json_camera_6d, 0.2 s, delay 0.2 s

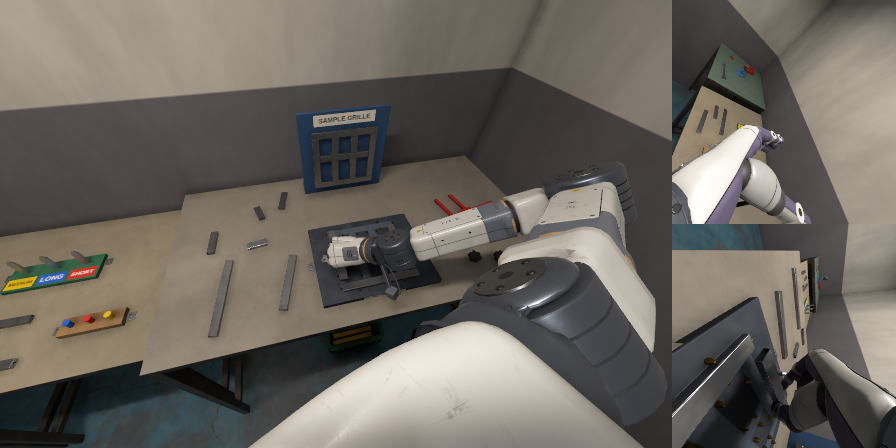R 5 85 724, -16 -1 99, -97 16 -15, 8, tips 15 31 124, 15 63 125, 6 45 63, -10 43 56, -22 42 51. L -459 -49 289, -10 -66 74, 97 -22 -7, 96, tips 15 12 123, 21 -106 124, 4 -106 125, -13 -107 122, -28 -104 102. Base. Head -37 48. Camera 644, 0 -67 -74
{"right": {"position": [0.005, 0.085, 0.724], "rotation": [0.160, 0.986, 0.040, -0.975, 0.165, -0.152], "gripper": 0.008, "thumb": [0.015, 0.031, 0.124], "index": [0.015, 0.063, 0.125], "middle": [0.006, 0.045, 0.063], "ring": [-0.010, 0.043, 0.056], "little": [-0.022, 0.042, 0.051]}, "left": {"position": [-0.459, -0.049, 0.289], "rotation": [-0.209, -0.713, -0.669, 0.973, -0.223, -0.066], "gripper": 0.096, "thumb": [0.015, 0.012, 0.123], "index": [0.021, -0.106, 0.124], "middle": [0.004, -0.106, 0.125], "ring": [-0.013, -0.107, 0.122], "little": [-0.028, -0.104, 0.102]}, "base": [0.000, 0.000, 0.000], "head": [-0.641, 0.836]}

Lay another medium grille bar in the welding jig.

{"right": {"position": [0.007, 0.086, 0.725], "rotation": [0.170, 0.985, 0.042, -0.972, 0.174, -0.160], "gripper": 0.000, "thumb": [0.016, 0.050, 0.118], "index": [0.018, 0.045, 0.118], "middle": [0.006, 0.044, 0.063], "ring": [-0.010, 0.042, 0.056], "little": [-0.021, 0.041, 0.051]}, "left": {"position": [-0.459, -0.049, 0.289], "rotation": [-0.209, -0.712, -0.670, 0.973, -0.223, -0.066], "gripper": 0.096, "thumb": [0.015, 0.012, 0.123], "index": [0.021, -0.106, 0.124], "middle": [0.004, -0.106, 0.125], "ring": [-0.013, -0.107, 0.122], "little": [-0.028, -0.104, 0.102]}, "base": [0.000, 0.000, 0.000], "head": [-0.639, 0.836]}
